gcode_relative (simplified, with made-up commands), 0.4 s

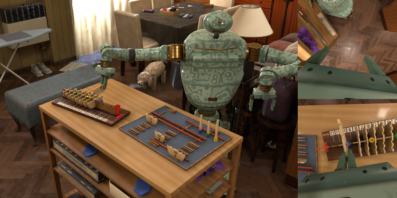R 241 -674 174, 26 -14 -96, -51 -86 -1, 5. L 371 234 96, 0 0 -100, 0 100 0, 110. Base. Camera 1999 -391 1016, -88 -1 -47, 0 100 -1

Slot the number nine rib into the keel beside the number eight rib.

T1 G91 G1 X-8.9 Y-10.2 Z-27.8 A0.0 B-0.1 C-2.3 S0.4
